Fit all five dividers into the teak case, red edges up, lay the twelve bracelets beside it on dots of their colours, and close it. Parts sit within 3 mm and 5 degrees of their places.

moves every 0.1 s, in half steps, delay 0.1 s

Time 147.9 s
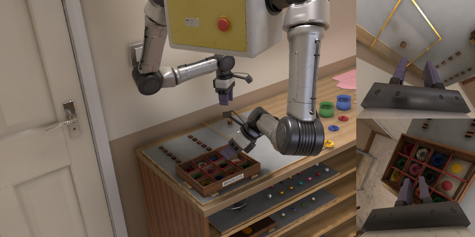C525 R527693575432572513539520590018e568635491 L535682661500600500456500410040e459635632

R586502576507518496500
R587502578507516496500
R588502579507516496500
R588502579506516495500
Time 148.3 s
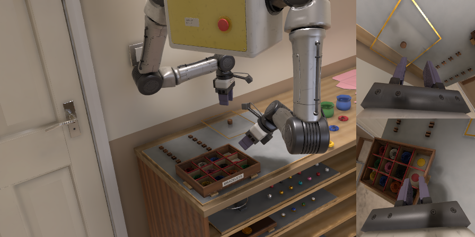C525 R545693590436573525550515585018e575639500 L535682661500600500456500410040e459635632

R587502578506516495500
R587504578506516495500
R587504578507518496500
R587504578507518496500
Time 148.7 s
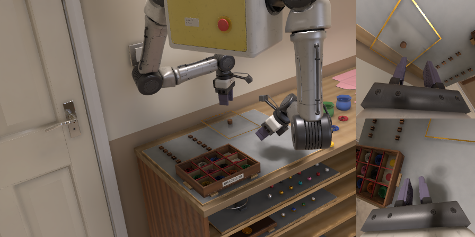C525 R563694607442574535560510580018e581643511 L535682661500600500456500410040e459635632

R587504578506516495500
R587508578506516495500
R586514576506516495500
R580522570504516496500e535500565
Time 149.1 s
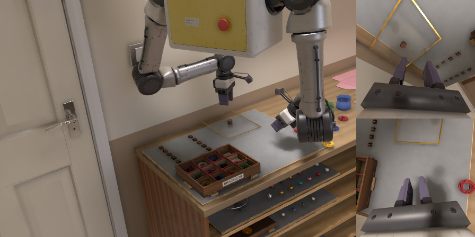C525 R581695623449573545569504572018e587644524 L535682662500600500456500410040e459635632

R562532557504512496500
R543538539503510497500
R522528518
hold
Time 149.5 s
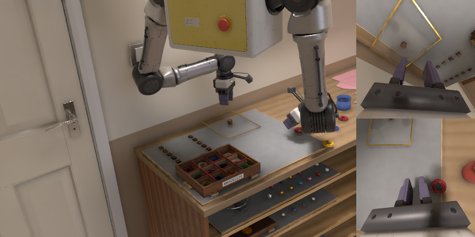C525 R594701635455573551575501566018e593644536 L535682662500600500456500410040e459635632

hold
R500500500
R504502504
R524506521
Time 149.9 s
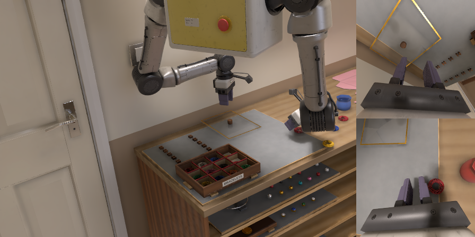C525 R595703636455573552576501565018e593644537 L535682661500600500456500410040e459635632

R542512537
R537526534
R516538515499502499489
R501532499499500499500
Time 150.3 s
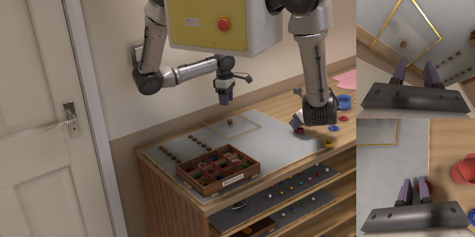C525 R602705642455573552576500565018e597643545 L535682662500600500456500410040e459635632

hold
R501502501
hold
hold
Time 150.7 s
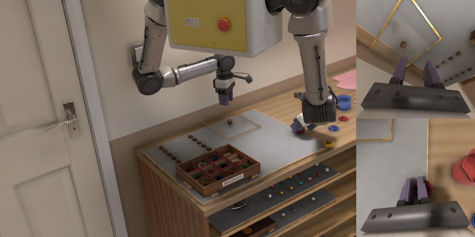C525 R602709642456573551576500565012e597642547 L535682662500600500456500410040e459635632

hold
hold
R493466495
R484434488499496501500
R460426468497490503500
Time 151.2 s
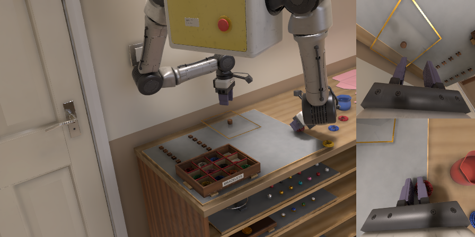C525 R601705641456573551576500565012e597642546 L535682662500600500456500410040e459635632

R437440449494484505500
R417462435493480507500
R410482431493478507500e482504441
R408496429493476507500
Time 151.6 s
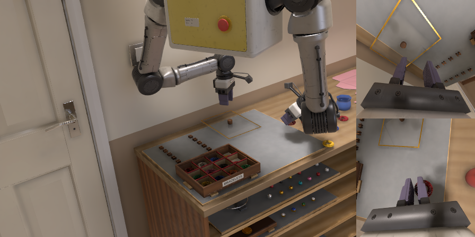C525 R588694631448574543568505573012e593644534 L535682661500600500456500410040e459635632

R410500428491476508500
R410504428491476508500
R408504429491478508500
R408504429491478505500
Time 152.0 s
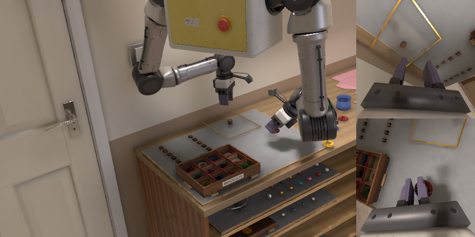C525 R569694616438573529554513583012e589644524 L535682662500600500456500410040e459635632

R411504429491478505500
R411504429491476505500
R411504429491476505500
R410504431490478504500
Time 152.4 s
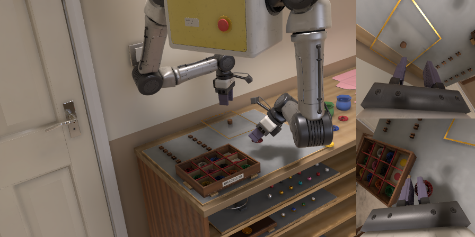C525 R551695601432572514540520590012e583644516 L535682661500600500456500410040e459635632

R414504432490480504500
R425502441491482505500
R441502453493484504500
R469500474
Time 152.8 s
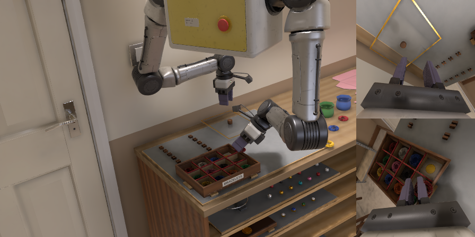C525 R534696588429571500526526593012e577642510 L535682661500600500456500410040e459635632

R488500490
hold
hold
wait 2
R501500501
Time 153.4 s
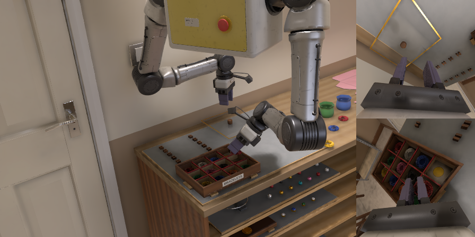C525 R531696586429570497524528593012e575642509 L535682661500600500456500410040e459635632

hold
R501500501
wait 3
R499522501
R497540500e506504513
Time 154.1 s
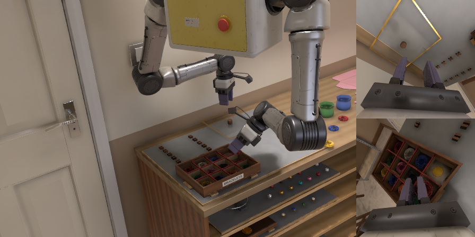C525 R531696586429570497524528593012e575642509 L535682661500600500456500410040e459635632

R499544499
R501532499500500500510
R500518500500500500506
hold
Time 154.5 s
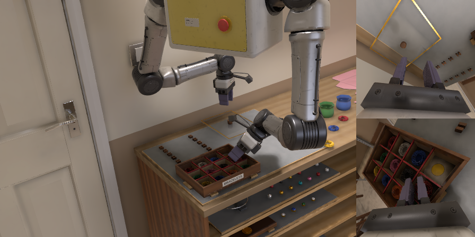C525 R531704586429570497524528593012e576643511 L535682661500600500456500410040e459636632

hold
hold
hold
hold
R503466500
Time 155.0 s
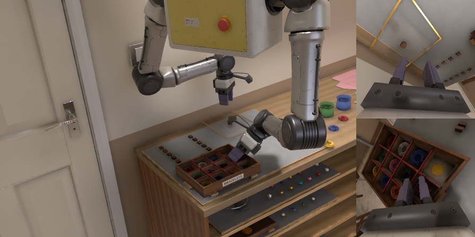C525 R531704586429570497524528593018e576643512 L535682662500600500456500410040e459636632

R513434502
R546434509504508499500
R580460517509514498500
R605484521510518496500
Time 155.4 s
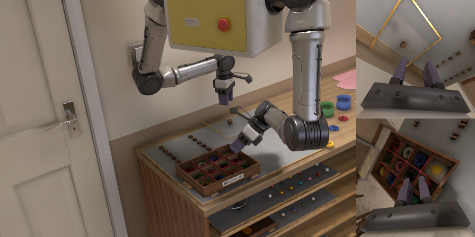C525 R535695587429571499526527593018e578642509 L534682662500600500456500410040e459636632

R609496522510520496500
R611502524509520495500
R612504522509520495500
R612506522509520495500
